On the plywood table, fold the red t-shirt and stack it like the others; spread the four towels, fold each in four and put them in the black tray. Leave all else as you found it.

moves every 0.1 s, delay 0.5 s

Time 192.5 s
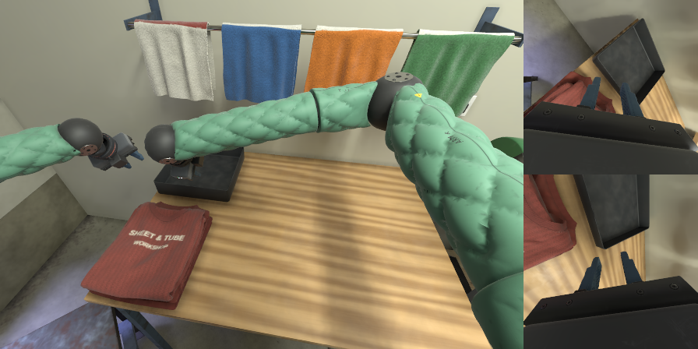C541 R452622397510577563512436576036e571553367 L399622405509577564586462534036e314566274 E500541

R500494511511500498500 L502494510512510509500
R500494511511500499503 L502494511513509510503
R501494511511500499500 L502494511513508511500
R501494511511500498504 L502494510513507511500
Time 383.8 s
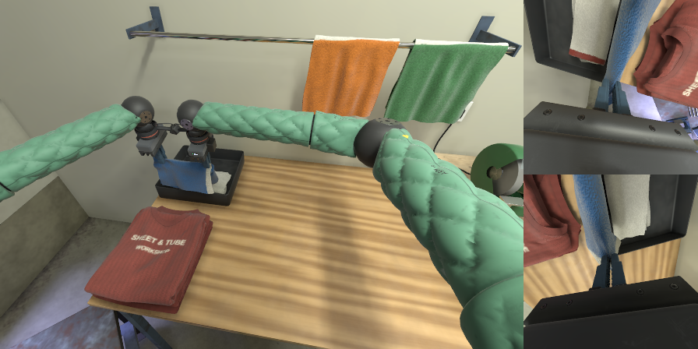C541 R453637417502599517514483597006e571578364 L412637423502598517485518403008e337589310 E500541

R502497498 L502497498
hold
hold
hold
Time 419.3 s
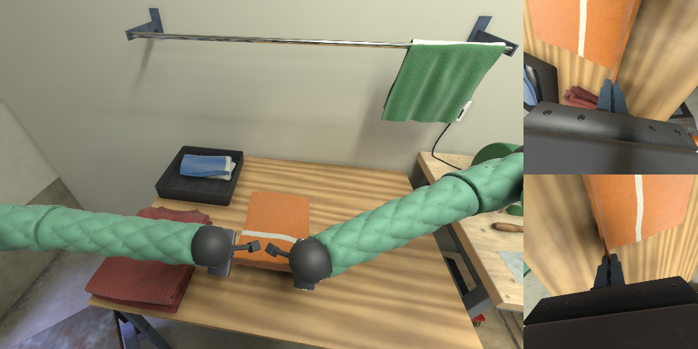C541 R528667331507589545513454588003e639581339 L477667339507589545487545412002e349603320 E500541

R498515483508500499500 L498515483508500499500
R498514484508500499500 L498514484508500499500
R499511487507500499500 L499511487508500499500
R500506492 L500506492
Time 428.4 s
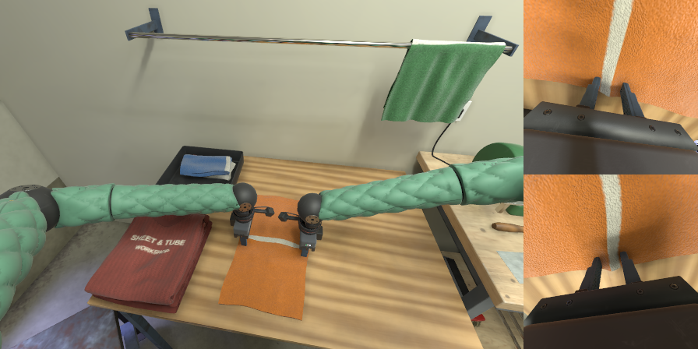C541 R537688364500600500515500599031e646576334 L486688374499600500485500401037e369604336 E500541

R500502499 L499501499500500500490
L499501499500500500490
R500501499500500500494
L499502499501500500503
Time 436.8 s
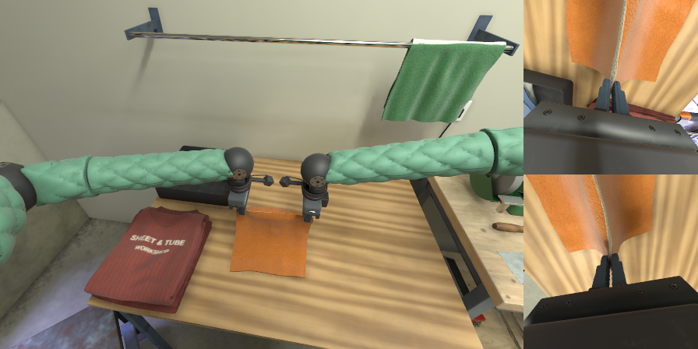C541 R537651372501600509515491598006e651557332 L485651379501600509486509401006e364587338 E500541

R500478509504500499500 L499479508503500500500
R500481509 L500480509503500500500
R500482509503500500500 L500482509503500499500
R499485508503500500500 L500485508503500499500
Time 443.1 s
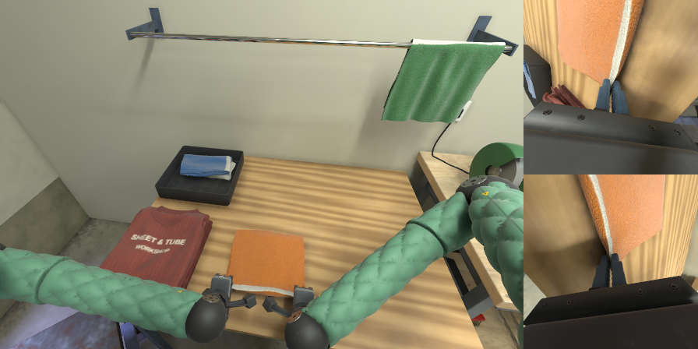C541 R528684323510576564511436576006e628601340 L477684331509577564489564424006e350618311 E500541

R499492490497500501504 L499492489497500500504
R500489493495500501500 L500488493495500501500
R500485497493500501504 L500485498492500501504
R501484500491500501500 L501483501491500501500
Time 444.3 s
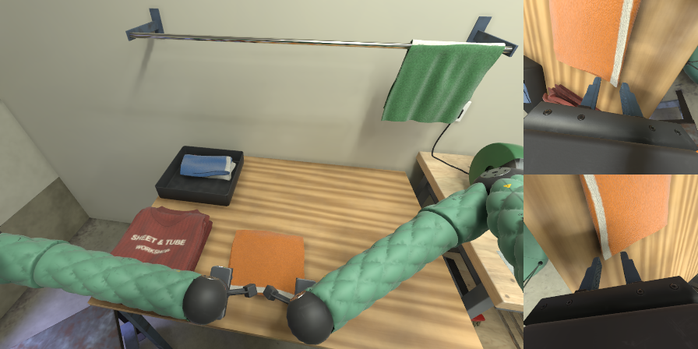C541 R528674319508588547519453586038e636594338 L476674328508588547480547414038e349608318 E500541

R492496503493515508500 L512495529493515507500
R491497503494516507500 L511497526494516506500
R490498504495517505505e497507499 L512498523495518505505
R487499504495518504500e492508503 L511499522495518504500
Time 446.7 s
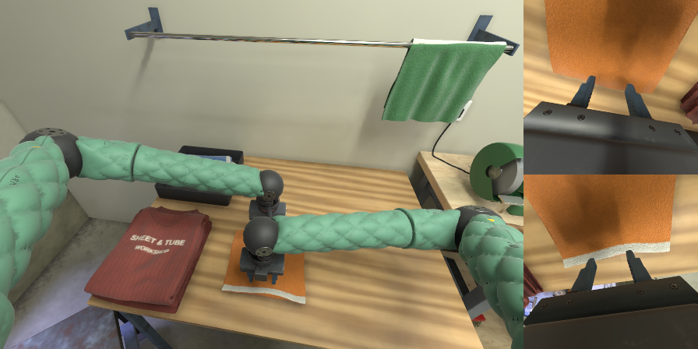C541 R501672330500600499599500489054e626618332 L506672371500600500401500512054e387578354 E500541

R500520500e500506496 L498520499500499500500
R499520500e500507496 L498520499
R499519499501500500500e499508496 L498519499e505511500
R500518499e500507496 L498518498500500500500
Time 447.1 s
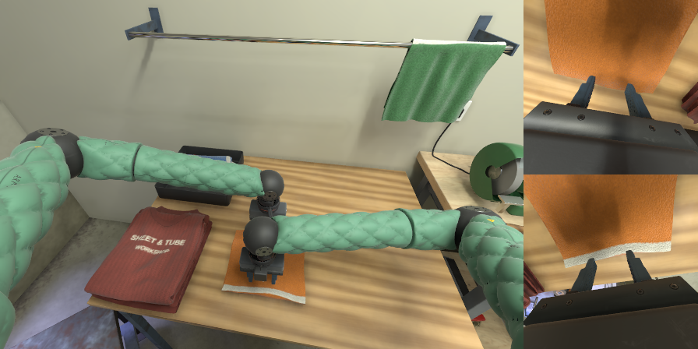C541 R501673330500600500599500489054e626618332 L506673371500600500401500512054e387579354 E500541

R500511499 L499511498
hold
hold
hold
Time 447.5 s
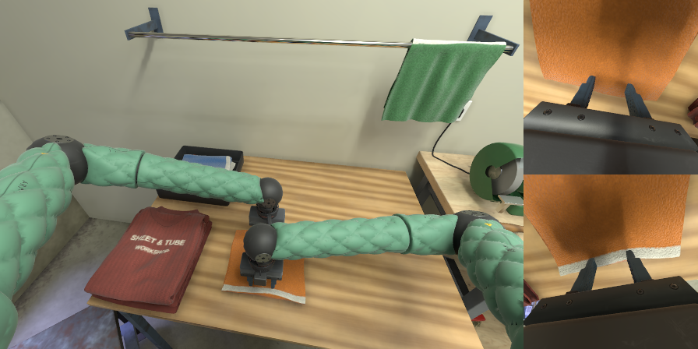C541 R501682330500600499599500488054e626621330 L505682371500600500401500511054e388584353 E500541

hold
R499500499 L499500500
R500501499 L499501499
R500501499 L500501499
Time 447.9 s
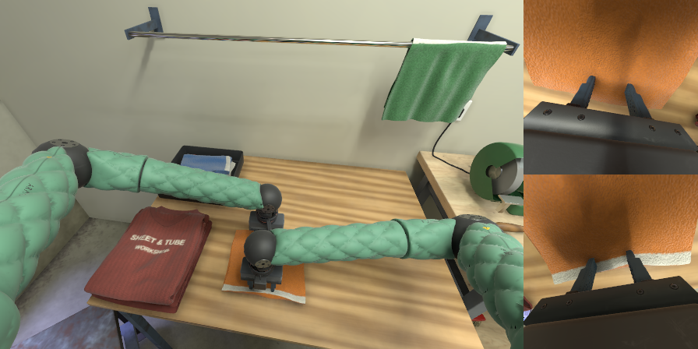C541 R501686330500600500599500488054e626622329 L505686371500600500401500511054e389585353 E500541

R500501499
L500501499
R500501499
R500502499
L500501499
hold
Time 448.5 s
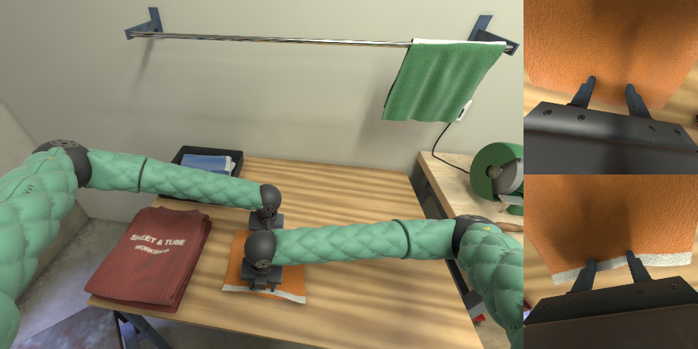C541 R501686330500600500599500488054e626623329 L505687372500600500401500511054e389585353 E500541

hold
hold
R500501498500500500492 L500501499500500500492
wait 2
R499501499500500499503
R499501499500500500494 L500501499500500500493
R500501499500500500500
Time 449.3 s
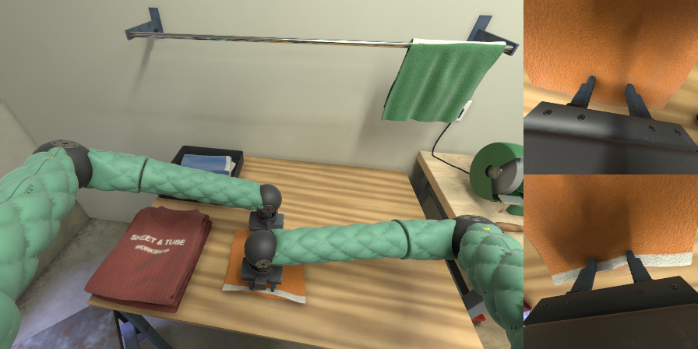C541 R501686330500600500599500488052e626623329 L505687372500600500401500511054e389586353 E500541

R500501499500500500490
L499502499
R500501499500500500494 L499502499500500500493
R500502499 L500501499
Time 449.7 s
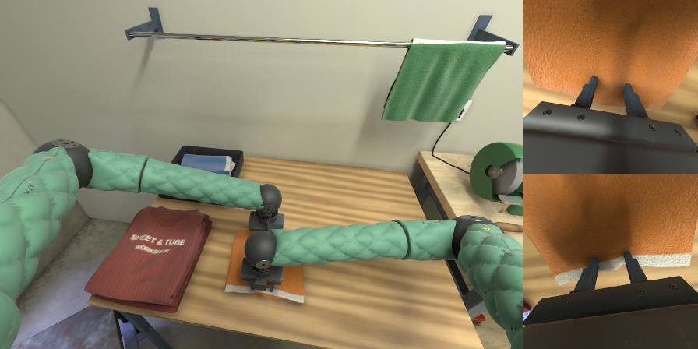C541 R501686330500600500599500488048e626623329 L505687372500600500401500511040e389586353 E500541

R500502499500500500492 L500501499500500500492
hold
R500501499500500499492 L500502499500500500493
hold
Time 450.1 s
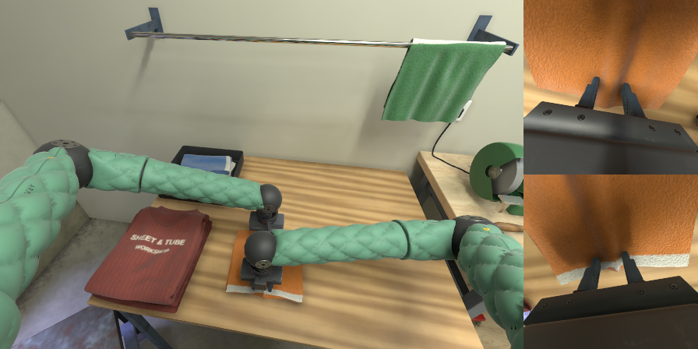C541 R501686330500600500599500488034e626623329 L505687372500600500401500511033e389586353 E500541

R500502498500500500492 L499501499500500500490
R500502498 L499501499501500500490
R500502498500500500493
L499501499500500500500
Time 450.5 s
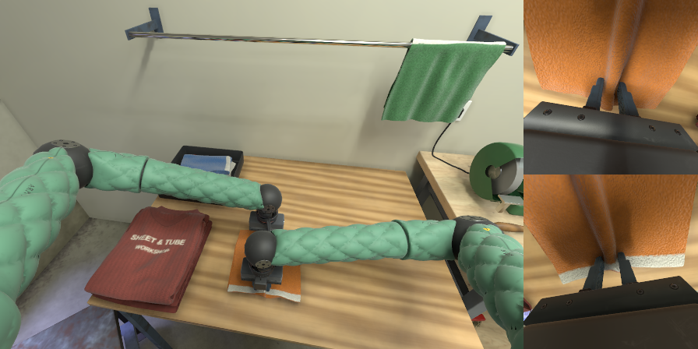C541 R501686331500600500599500489019e626623329 L505687372500600499401500511019e389586354 E500541

hold
R499501499 L500502499500500500490
R499501498500500500495
R500502498 L499501499500500500497
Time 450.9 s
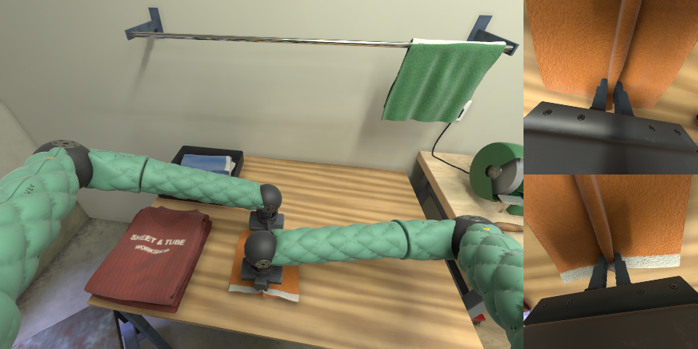C541 R501686331500600500599500489013e626623329 L505687372500600500401500511013e389586353 E500541

L499501499500500500495
L499501499500500500495
hold
L500502499
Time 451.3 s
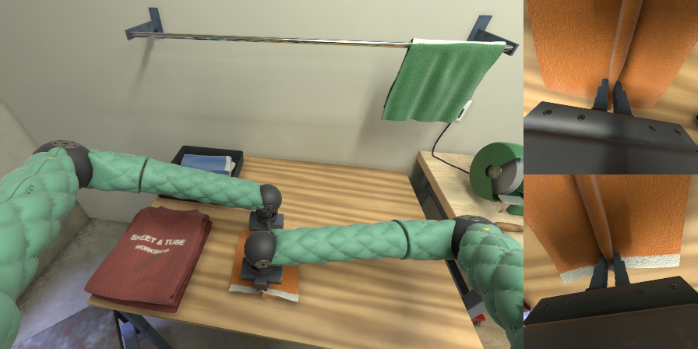C541 R501686331500600500599500489012e625623329 L505687372500600500401500511010e389586353 E500541

hold
L499501499
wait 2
R499499498 L499499499
R500497498500499500500 L500497499501500500500
R500494499 L500493499501499500500
R500490499499499500500 L499489499
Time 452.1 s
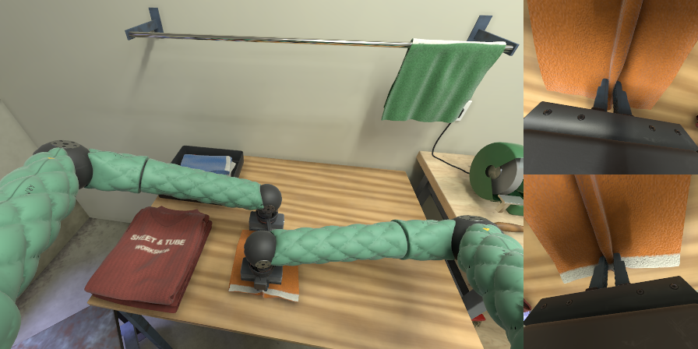C541 R501686331500600500599500489012e626623329 L505687372500600499401500511010e389586353 E500541

R499485498 L499484499
R499480498500499500500 L500480499
R499474499 L500474499
R499469500e500485509 L499468500
R499465500e499483511 L499464501
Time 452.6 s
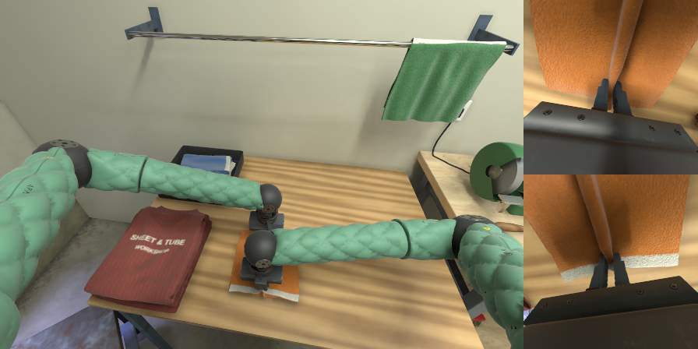C541 R501684330500600500599500490012e626622329 L505684371500600500400500510010e388584353 E500541

R499462499e499484510 L500462500
R499461500e498484510 L499461500
R498462500e497484510 L499462501
R498467500e497487509 L499467501
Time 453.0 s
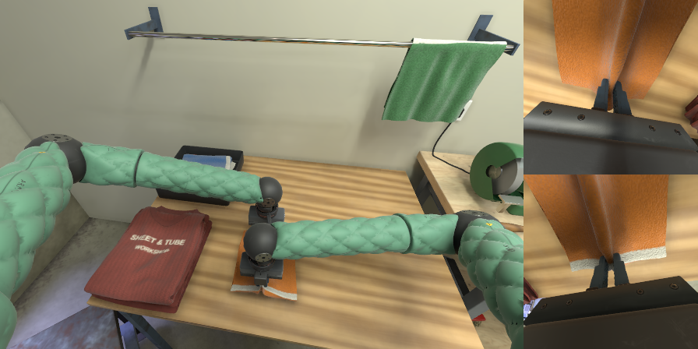C541 R501674330500600500600500490012e626618332 L504674371500600500400500510010e386579353 E500541

R499470501500499500500e498487508 L498470502500499500500
R499474504501494500500e498484509 L494473504501494500500
R497478507501489499500 L490477507502488499500
R496479513501486499500 L483479512502486499500
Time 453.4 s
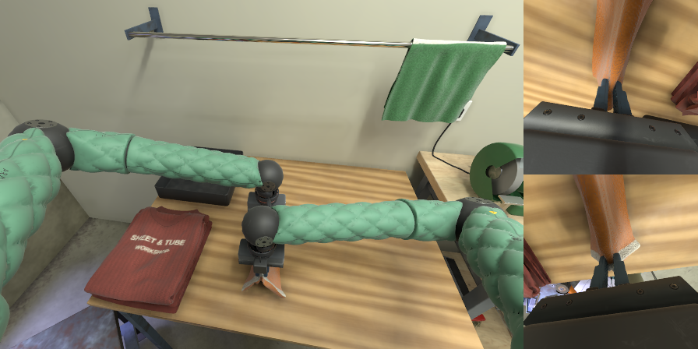C541 R500660331500600500600500490012e625611337 L504660372500600500400500510010e384570354 E500541

R495480518501486499500 L476480517502486499500e482491491
R495482521502486499500 L471482520502486499500e479490489
R494483523502485499500 L468483522502485500500
R493487524502485500500 L468487520501485500500
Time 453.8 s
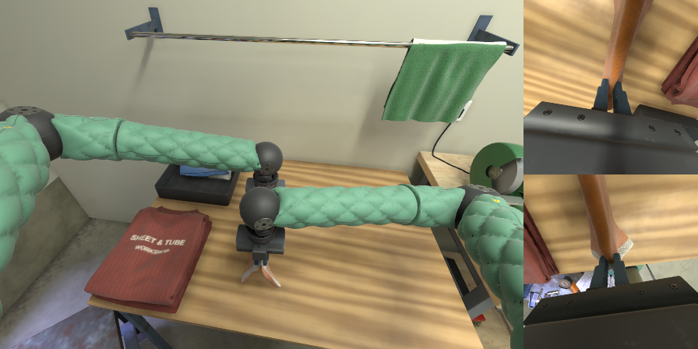C541 R500648332500600501600500497012e623604341 L502648373500600501400500504010e380564353 E500541

R493489525502485500500 L468490519501485500500
R492492524501485499500 L469492517502485499500
R490494524501485499500 L469494516502485499500
R487495526502484499500 L466495516502484499500e481500486
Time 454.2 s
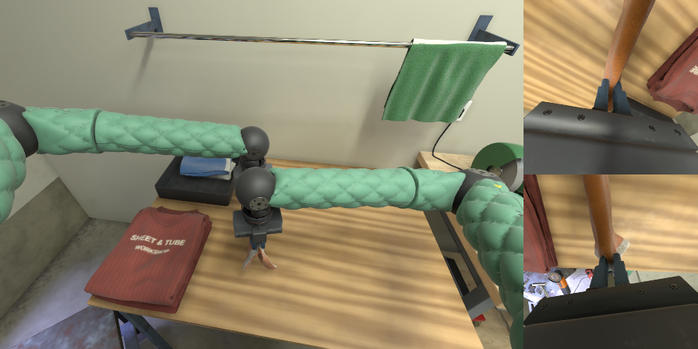C541 R498640341501600503598498518012e621596345 L492640381501600504402502482009e370559347 E500541

R485496527502484499500 L465496516501484499500e483499487
R483496528502484498500e481490511 L464495517501484499500e481501487
R482497529501485498500e479489511 L464496516501484499500e482503486
R481496530501485499500e479488511 L463495516502484499500e485501484
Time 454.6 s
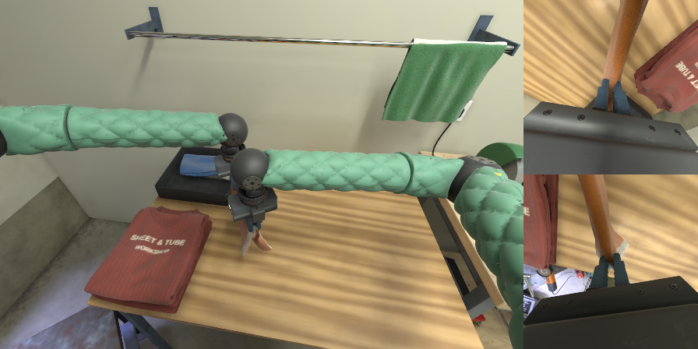C541 R494636353501600505591497542012e618591349 L476636391501600506409504458009e360559340 E500541

R480498529501484499500 L463498514502484499500e485504486
R480497529502484499500 L464497513502484499500e487503487
R480497528502485499500 L465497512501485499500e488501488
R479499529502485499500 L465498512501485499500
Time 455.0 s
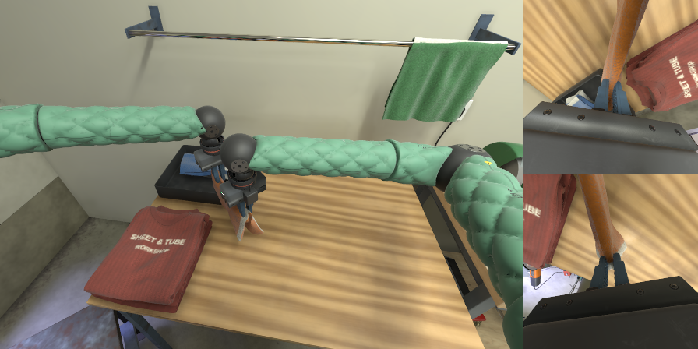C541 R487635366502600508578494562012e611586353 L461635398502600508422506438009e351558333 E500541

R477501529501486498500 L465500511501486499500
R475499530501486498500 L464499511502486499500
R473501531502486498500 L462501510502486498500
R473501530502486499500 L464501510501486498500
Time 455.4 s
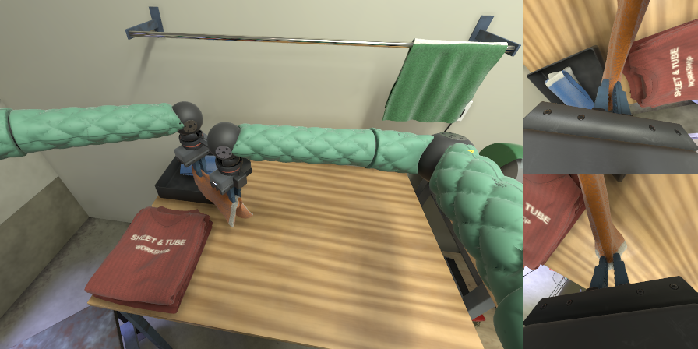C541 R479635378502600509564492577012e602582357 L447635403501599510436509423009e343558325 E500541

R474501527502486499500 L468500509501486498500e493502491
R478502523502487499500 L472500507501486499500e496501495
R481502519501487499500e471498504 L477501505501487499500e496503496
R486503515501490499500 L482502504501490499500
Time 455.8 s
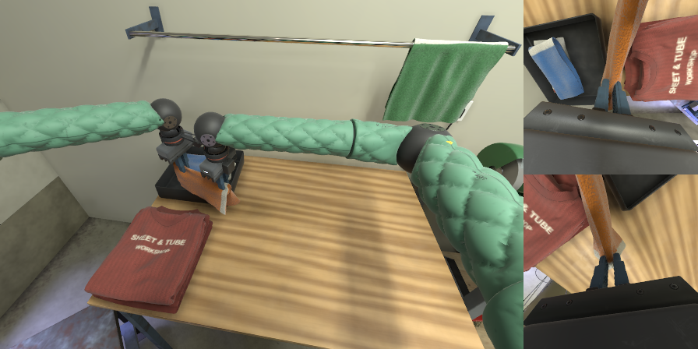C541 R468634391503599511545489588011e589579361 L431635409501599512454511412008e336559317 E500541

R487499513501494499500 L485500504500493499500
R490504508500496499500 L489503502500495500500
R493503506500496500500 L492502501500495500500
R497502503500497500500 L496501500
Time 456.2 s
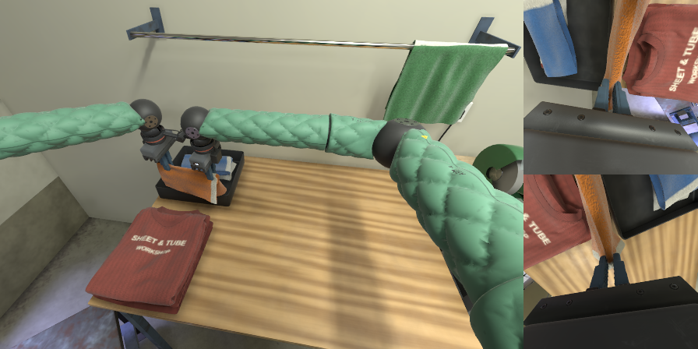C542 R457636403502599513524487596011e578576364 L416636413502599514476514404008e333558312 E500541

L499499499
hold
hold
hold
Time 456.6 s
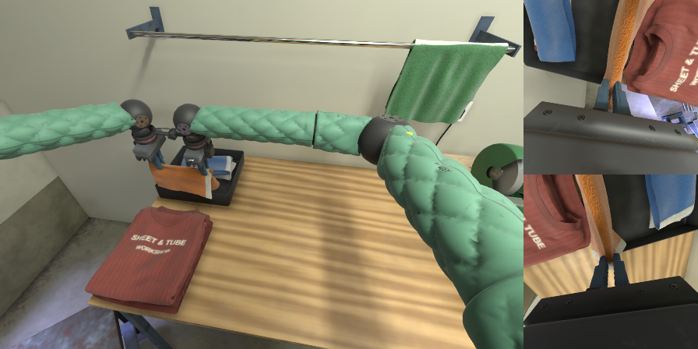C541 R452637408502599513517486598011e572576364 L411638415502599514484514402008e332560310 E500541

hold
hold
R502498498
R503498498
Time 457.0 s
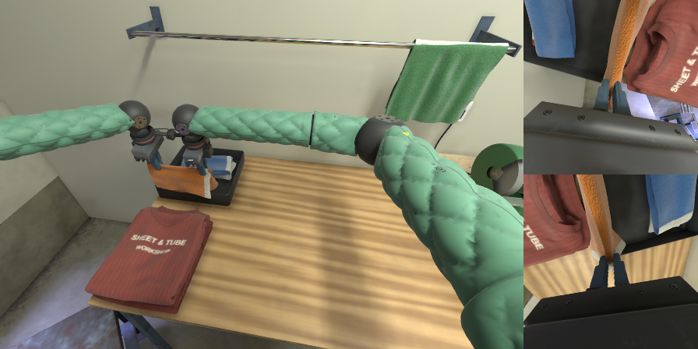C541 R451638408502599513515487598011e572576364 L410638415502599514485514402008e331560309 E500541

hold
hold
hold
hold
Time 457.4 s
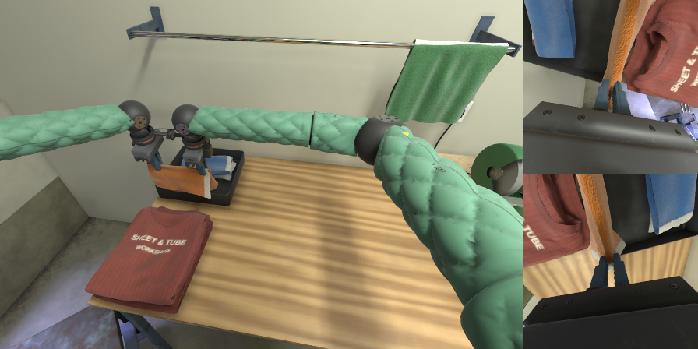C541 R451638408502599513515487598011e572576364 L410638415502599514485514402008e331560309 E500541

hold
R500505492 L501506498
R499511485499500500500 L501514496498499500500
R499515484498500500500 L501517496
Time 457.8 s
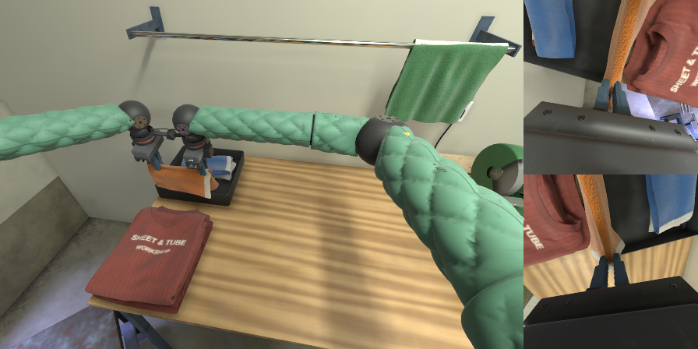C541 R451638408502599513515487598011e572576364 L410638415502599514485514402008e331560309 E500541

R499514489498500500500 L501515498498500501500
R500516494498500500500 L502516499498500501500
R501517497497500500500 L502516500497500501500e511507514
R501515498 L501514501e511506514
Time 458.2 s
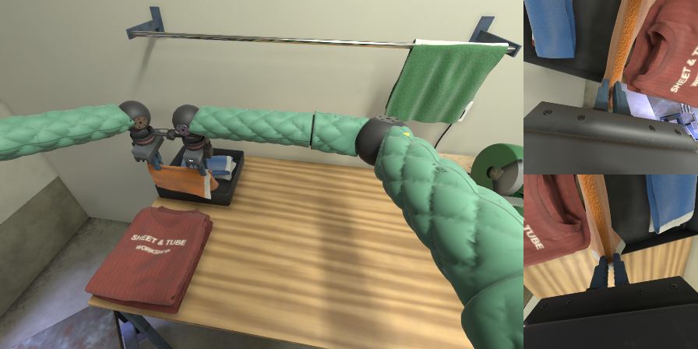C541 R451641406502599513515487598011e572578364 L410642414502599512485513402008e332561310 E500541

R501511500498499501500 L501510503498499500500
R502506507 L502506505
R504501515e491500500 L503501511
R505499523e488497501 L503499517
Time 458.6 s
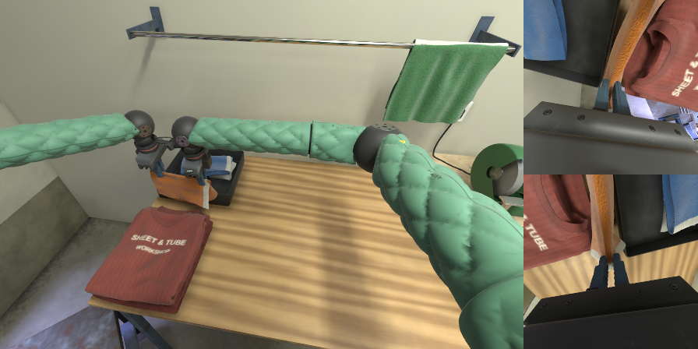C541 R450647403502599510515490598011e571583363 L411649414501600510485510402008e334564312 E500541

R506500530 L504500520
R506503531 L504502523
R506505531 L505505525
R506508530 L505507525
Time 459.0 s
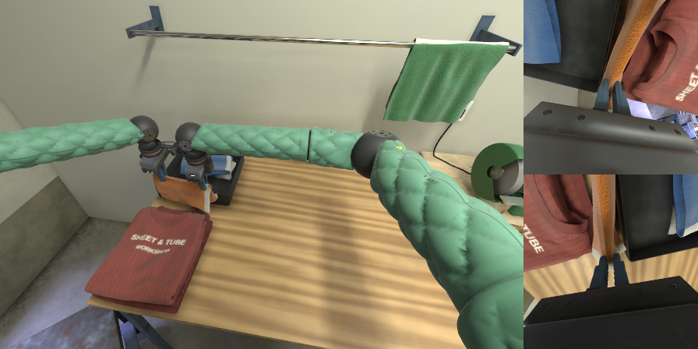C541 R451652406501600507514493599011e571585362 L411653417501600507486507401008e336565315 E500541

R506511530 L505509526
R505512528 L505511526e527511525
R505513526502500500500 L505512524502500500500e525511522
R505513524 L504512523e526513522
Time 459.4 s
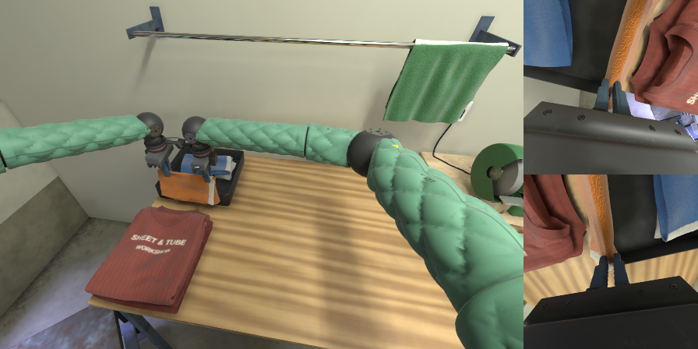C542 R453654420501600507514493599011e567585362 L412655427501600507486507401008e342567322 E500541

R505513521502500500500 L504513520
R505513520 L504513518501500501500
R504513517502500500500 L504513516502500501500
R503512514e475506497 L503511514502500500500
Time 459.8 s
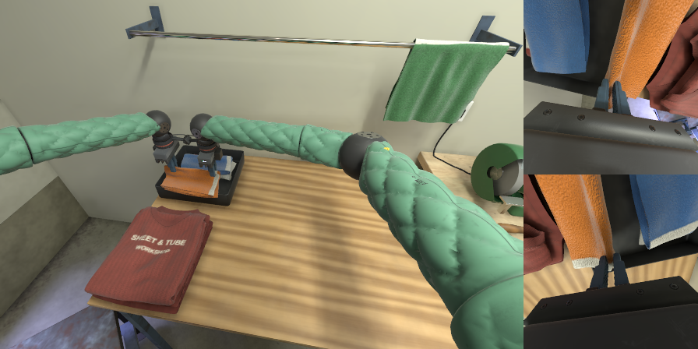C542 R455660432501600507514493599011e562587362 L414660439502600508486508401008e350569329 E500541

R503510513502500499500 L502509512
R503508511 L502508509
R502507507 L502507506
R502503504 L502504503
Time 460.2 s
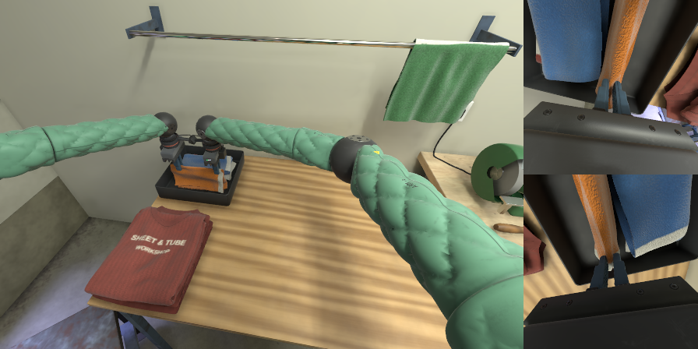C542 R456667442501600509514491599011e557589361 L416667447501600509485509402008e357574334 E500541

hold
L501497499
R501498498
hold
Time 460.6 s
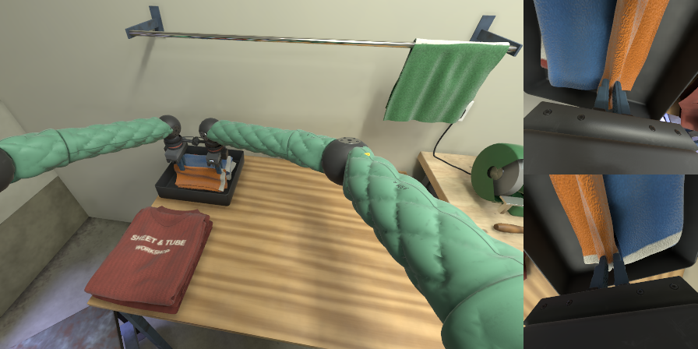C542 R457671447502599511514489598011e552590360 L416672452502599510485510402008e361577337 E500541

hold
hold
L501497499
hold
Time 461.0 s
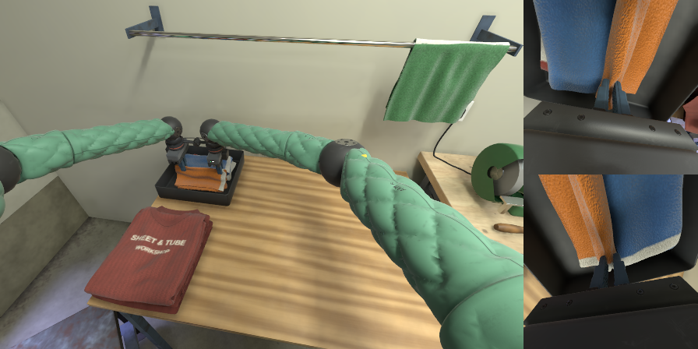C542 R457672447502599511514489598011e552590360 L416672452502599510485510402008e361577337 E500541

hold
hold
R501499495499500501500 L500500494
R500501492498500501500 L500501490499500500500
R500502491497500501500 L499503490498500500500
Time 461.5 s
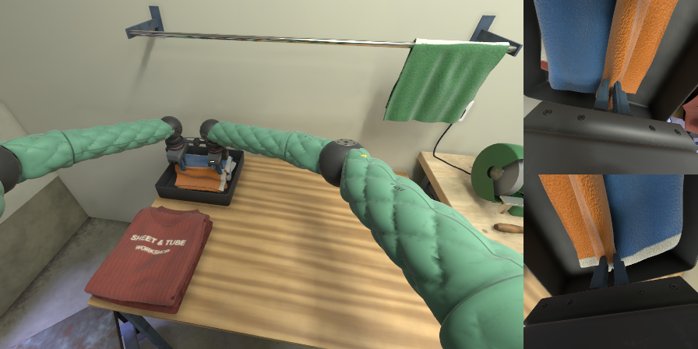C542 R457672447502599511514489598011e552590360 L416672452502599510485510402008e361577337 E500541

R499503492497500501500 L499503492497499501500
R500506493 L500506493
R500508494499500500500 L500507494498500500500
R501509496499500500500 L500509495e512509507
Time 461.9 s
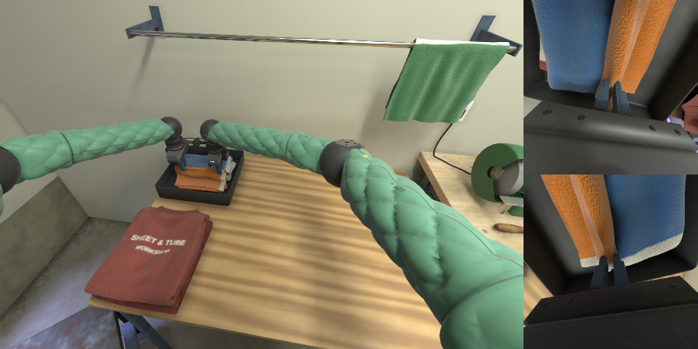C542 R457672445501600509514491599011e553591360 L416673450502600509485509402008e360577336 E500541

R501508497 L500509496499500500500
R501507498499500501500 L501507497499500501500
R501507499 L501507499498500501500
R502507500499500500500 L501507501
